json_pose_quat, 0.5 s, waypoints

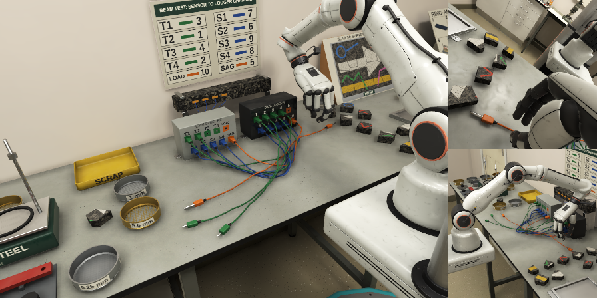R 596 -164 68, 0 -3 -100, -100 -1 0, 20, tips 21 46 177, 34 87 178, 9 87 178, -14 57 93, -30 55 84. Base. Camera -204 583 539, 80 -35 -49, -44 -89 -9
{"arm": {"position": [0.596, -0.164, 0.068], "rotation": [0.012, 0.711, -0.703, 0.009], "gripper": 0.020, "thumb": [0.021, 0.046, 0.177], "index": [0.034, 0.087, 0.178], "middle": [0.009, 0.087, 0.178], "ring": [-0.014, 0.057, 0.093], "little": [-0.030, 0.055, 0.084]}, "base": [0.000, 0.000, 0.000]}

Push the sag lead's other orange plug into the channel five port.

{"arm": {"position": [0.595, -0.189, 0.055], "rotation": [0.008, 0.728, -0.685, 0.009], "middle": [0.009, 0.088, 0.177]}}
